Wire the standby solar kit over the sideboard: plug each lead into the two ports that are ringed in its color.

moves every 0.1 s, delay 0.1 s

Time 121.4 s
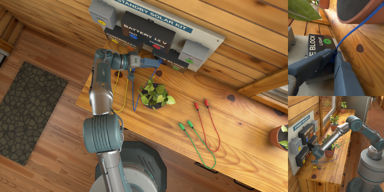C582 R517762325591541504458590515011e469679247

R499499497
hold
hold
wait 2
R499499497500500500513
hold
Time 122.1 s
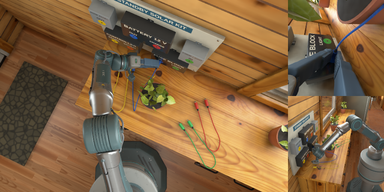C582 R517762325591541506458590514011e469677246

hold
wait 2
R500498499
hold
hold
R487495500
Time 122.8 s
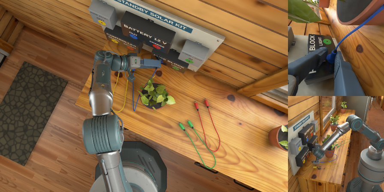C582 R517762324591541506458590514025e469677246

R474491502
R462488502504495500500
R459488501509490501500
R461491497515485505500
R466497494519482509500
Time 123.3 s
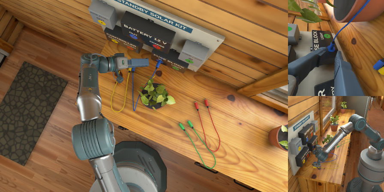C582 R502758326589541518456588518025e463675242

R471502491520481513500
R472505489518482517500
R474506489516485522500
R474507490514487525500
R474509491511490527500
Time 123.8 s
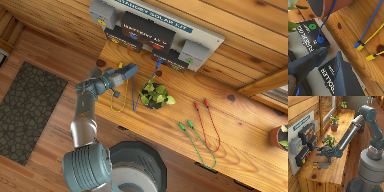C582 R487760322564551557427563526025e463659225

R473510494509492529500
R474511500506494530500
R475512507504496531500
R477515514501499530500
R480518518498501529500
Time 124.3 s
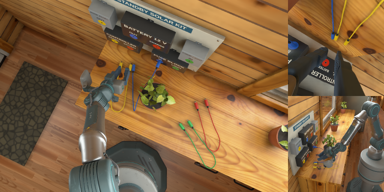C582 R473767322526566571404515522025e469652216

R487521516496502523500
R494520512495502517500
R498513506496501509500
hold
hold
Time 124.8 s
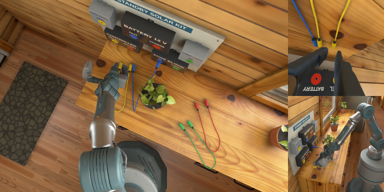C582 R469776328506576565404486525025e473656224

R500497499501500500500
hold
hold
R500499499
hold
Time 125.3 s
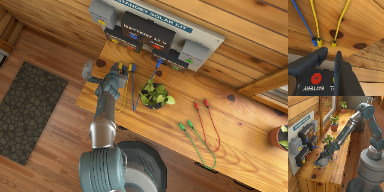C582 R469776328506575566404486525025e473656223

hold
R500506503
R501514507501501500500
R501520508
R500520505
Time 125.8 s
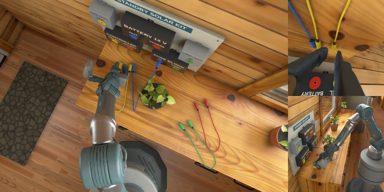C582 R469780331507575566404486525025e473658226

R500515503500500500500
R499510501
R499505500
hold
hold
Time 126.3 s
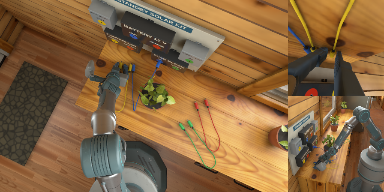C582 R469786332507575566404486526025e472663232

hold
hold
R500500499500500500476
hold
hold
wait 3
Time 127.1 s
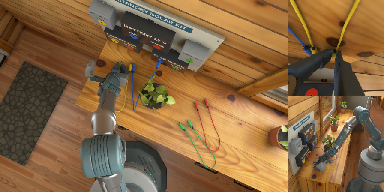C582 R469786332507575566404486526012e472663232

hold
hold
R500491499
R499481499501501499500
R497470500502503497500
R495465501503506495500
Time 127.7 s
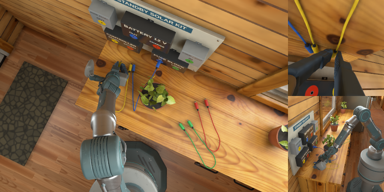C582 R469783332507574566404486526012e472661230

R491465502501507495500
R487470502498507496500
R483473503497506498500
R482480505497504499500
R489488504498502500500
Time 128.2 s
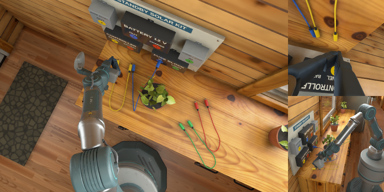C582 R464768334520574565407493536000e468657223

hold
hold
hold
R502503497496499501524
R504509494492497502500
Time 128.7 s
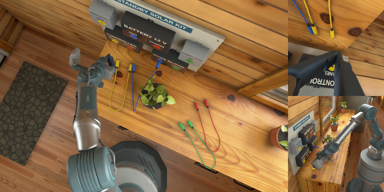C582 R461765335521575563408493538000e466657223

R505513493489494504500
R504514492488491507500
R504513493490489509500
R504512493493488510500
R504512493496490509500
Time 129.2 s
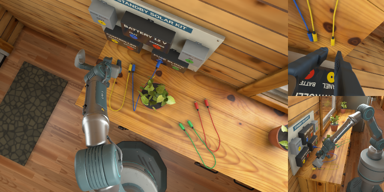C582 R463772332507586550405491528024e471658226

R504511494498492508500
R502507496499495505500
hold
hold
hold
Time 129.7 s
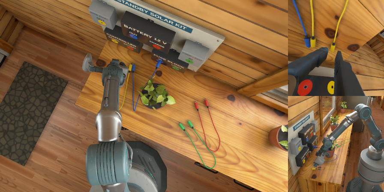C582 R465776331491588547403481517024e476659227

hold
R500507502
R500515505501499500500
R500521505
R499519504
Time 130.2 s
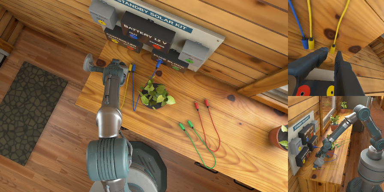C582 R465782332491588547403481517024e476662231

R498515502
R497510501500499500500
R498504500
hold
R500499499
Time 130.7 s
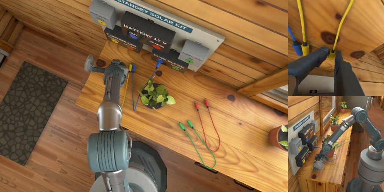C582 R464787333490588547403481516024e476664235

hold
hold
R500500500
R500500501
R500501502
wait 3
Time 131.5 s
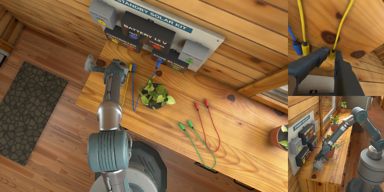C582 R464787334491588546403481516024e476665235

hold
R500501502501500500490
R500501503501500500490
R500501503501500500476
hold
hold
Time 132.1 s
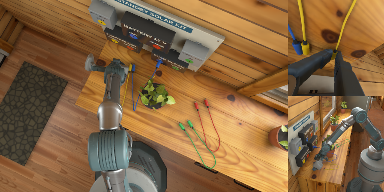C582 R465787334490588547403481516011e476665235

hold
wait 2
R499491500
R499480500500501500500
R497467499498506499500
R495461497496510497500
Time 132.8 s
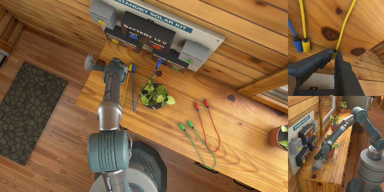C582 R464784335491588547403481517011e476664234

R491462498496513493500
R490467499498513491500
R489474503501510493500
R491481506502507495500
R495490505
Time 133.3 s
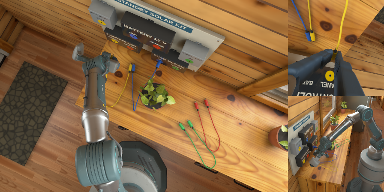C582 R460767335508590543407491536011e470659227

R498496502
hold
hold
hold
R501494505
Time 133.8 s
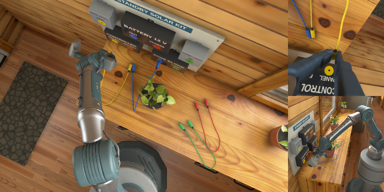C582 R459765337511589544408493538011e469660228

R503490511
R504488516499500501500
R505489517
R505492515
R505495511
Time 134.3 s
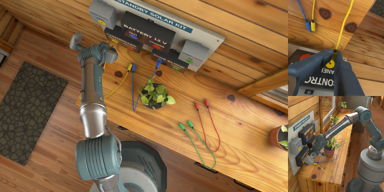C582 R461761344511590543408493538011e469662231

R502497505
R501499501
R500499499
hold
hold
R499499500
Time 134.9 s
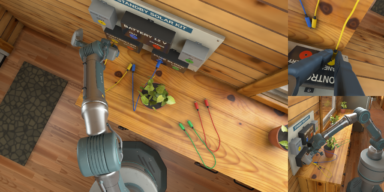C582 R462760346511590543408492538011e470663233

R500499501
R501499503
R502498504
R503498505
R503498506
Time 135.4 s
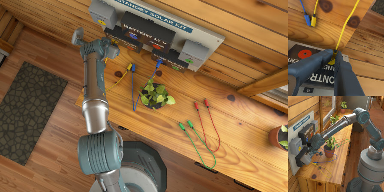C582 R463761348511590543408493538011e470664234

R504498507
R504498509
R503499508
R503499509
hold
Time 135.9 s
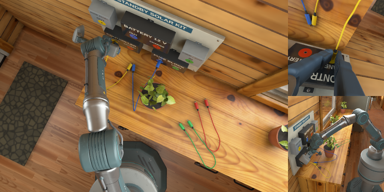C582 R464761349511590542408493539011e470666236

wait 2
R502499506
R503499507
hold
R502499506
R501499502
R499499498
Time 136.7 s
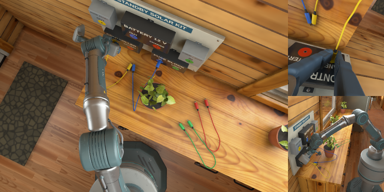C582 R464761350511590542408493539011e470667237

R499499497
hold
hold
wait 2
R499499498500500500513
hold
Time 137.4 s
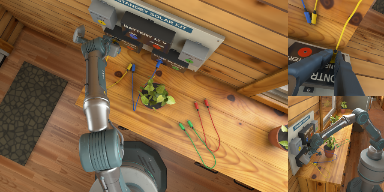C582 R464761350511589543408493538011e470665235

hold
hold
hold
hold
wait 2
R494493490
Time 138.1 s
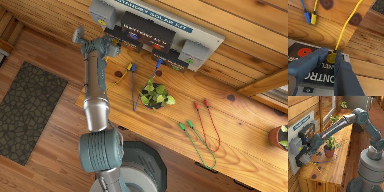C582 R464761350511590543408493538024e470666235

R490489480500500499500
R492487470503501495500
R500492465505502491500
R512502469509503489500
R522512476511503489500
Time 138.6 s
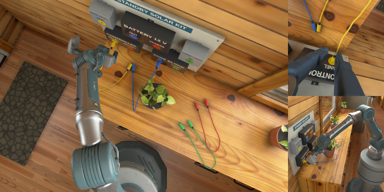C582 R462757337519586547408498540024e468659226

R526518483512502492500
R525517486512500496500
R525517486511498499500
R526519486508498504500
R526521486505498507500
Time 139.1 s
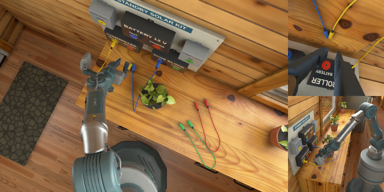C582 R475767329526573563408498540024e470655221

R524520487502500507500
R520517488500501506500
R513510492499501504500
R506504496
hold
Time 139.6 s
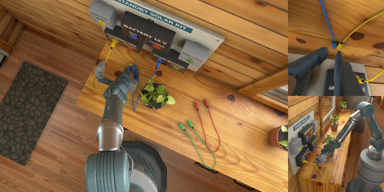C582 R485776324518574565409488540024e477655222

hold
hold
R501506496
R502514494501501499500
R501520494
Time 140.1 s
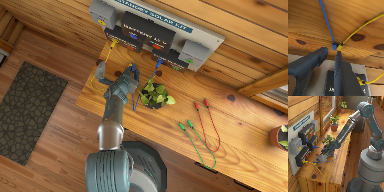C582 R485778323519574565409488540024e477655222

R499520496
R499516498
R499511499
R500504504
R501501508
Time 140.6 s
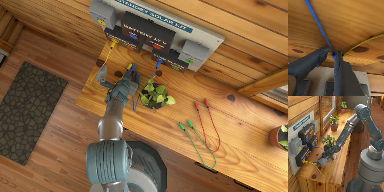C582 R485786323520573565409488541024e476659228

R501500512
R501499512
R501500512
R502500510
R501499507
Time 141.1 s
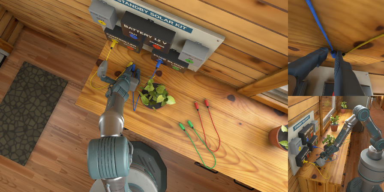C582 R486786328520573565409488541024e477661231

R501499503
hold
hold
hold
hold
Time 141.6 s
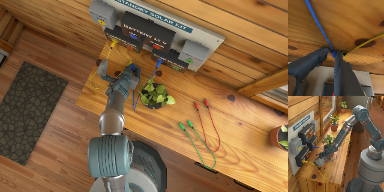C582 R486786330519574565409488541024e477662232

hold
R500499500500500500476
R501499501
hold
hold
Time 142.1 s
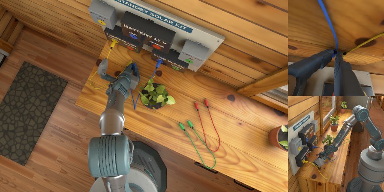C582 R486786330519574565409488541009e477662232

hold
hold
hold
R500499499500500500517
hold
hold
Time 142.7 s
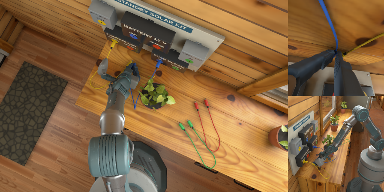C582 R486786330519574565409488541007e477662232

hold
hold
hold
hold
hold
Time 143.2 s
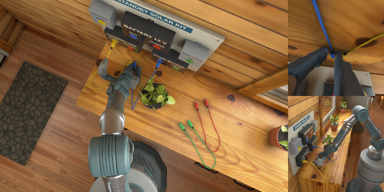C582 R486786330519574565409488541024e477662232

hold
hold
hold
R501499502501501502500
R502499505501501504500
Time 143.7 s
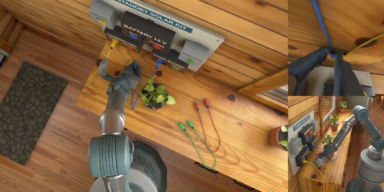C582 R486786330519574565409488541024e477662232

R503499508501501506500
R502499507500500505500
R502499504500500503500
hold
hold
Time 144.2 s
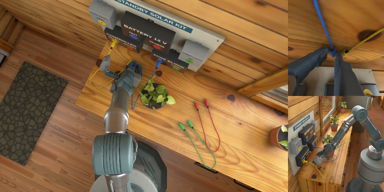C582 R487786333515575565411481541024e479663233

hold
hold
R499499499500500500476
hold
hold
hold
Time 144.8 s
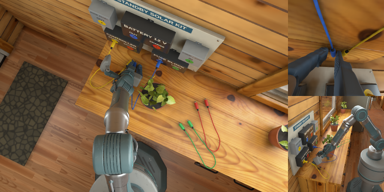C582 R488786333515575565411481542020e480663233

hold
hold
hold
hold
R500500499500500500510
R500500499500500500507
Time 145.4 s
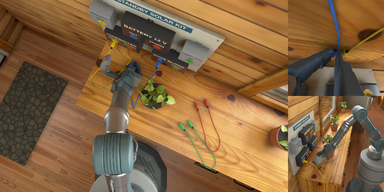C582 R487786333515575565411481542011e480663233

hold
hold
hold
hold
hold
hold
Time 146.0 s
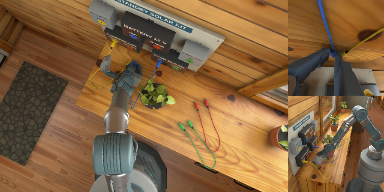C582 R487786333514575565411481541019e480663233

R500499501
R501500502
hold
hold
hold
hold
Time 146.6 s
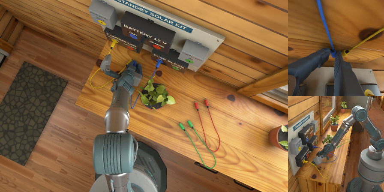C582 R488786334514575565411481542019e480663233

hold
R500499500500500500482
hold
hold
hold
hold
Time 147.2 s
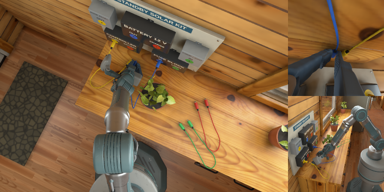C582 R488786334514575565411481542012e480663233

hold
hold
hold
R500489499501500500500
R499477498501500499500
R499462496503500497500
